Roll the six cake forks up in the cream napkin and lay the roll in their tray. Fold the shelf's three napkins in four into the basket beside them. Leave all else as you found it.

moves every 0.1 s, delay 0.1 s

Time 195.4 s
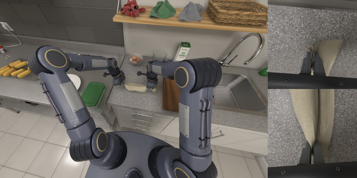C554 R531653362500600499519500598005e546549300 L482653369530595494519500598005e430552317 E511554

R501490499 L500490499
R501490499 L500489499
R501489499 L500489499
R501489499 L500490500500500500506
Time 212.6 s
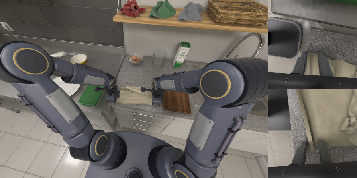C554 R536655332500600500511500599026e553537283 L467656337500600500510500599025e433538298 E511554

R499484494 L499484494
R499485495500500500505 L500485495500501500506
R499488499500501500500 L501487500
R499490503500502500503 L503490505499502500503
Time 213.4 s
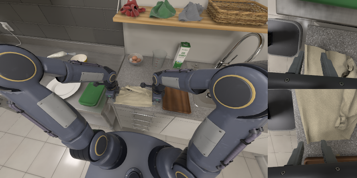C554 R535645333500600500514500599038e554534278 L468645340500600500514500599037e432536292 E511554

R495493523500502501500 L511493535500503500500
R494494526500502501503 L512493538500502500504
R494494528500502500500 L513494543500502500500
R494495528500502500500 L513495543501502500500
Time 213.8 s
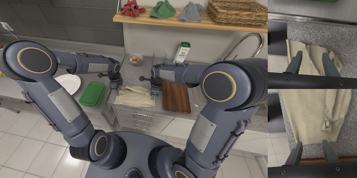C554 R533642343500600500517500598044e552537283 L473642355500600500517500599044e435540302 E511554

R497497518 L509497527
hold
L501498499
R500499498
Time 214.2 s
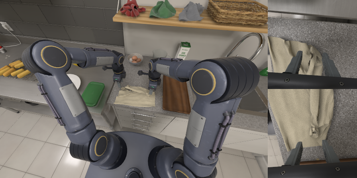C554 R531641351500600499519501598044e549540287 L477641366500600500519500598044e438544310 E511554

R500501500500500500497 L500501500500500500497
R497505501 L501505499
R494509501 L503509498
R493511502 L503511497
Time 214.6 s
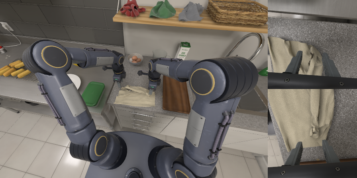C554 R531642351500600499519501598044e549540288 L477642367500600500519500598044e438544310 E511554

R494511502501500500497 L503511497
R496511501 L502511498500500500497
R498510500 L502510498
R500511500 L501510498500500500497
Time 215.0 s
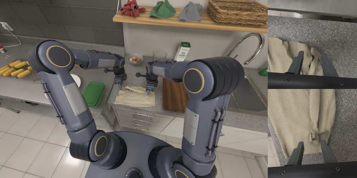C554 R528647352500600500519500598038e546542291 L478647366500600500519500598038e440545313 E511554

R500511499 L501509499
R500511499 L500509499
R501511499500500500497 L500509499
R501511498500500500497 L500508499
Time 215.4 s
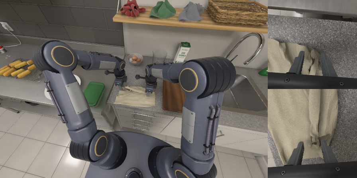C554 R528652352500600500519500598038e545544293 L478652366500600500519500598035e440547315 E511554

R500510498 L501507499
R500505499
L500501499
hold
